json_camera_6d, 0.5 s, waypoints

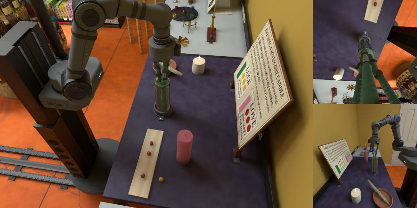R 31 -107 995, 5 65 76, -71 56 -43, 17. Base. Camera 914, -5 -65 -76
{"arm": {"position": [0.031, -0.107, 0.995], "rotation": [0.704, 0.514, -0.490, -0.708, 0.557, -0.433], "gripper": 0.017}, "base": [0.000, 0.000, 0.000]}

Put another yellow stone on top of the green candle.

{"arm": {"position": [0.031, -0.101, 1.001], "rotation": [0.684, 0.529, -0.502, -0.727, 0.543, -0.420], "gripper": 0.032}, "base": [0.000, 0.000, 0.000]}
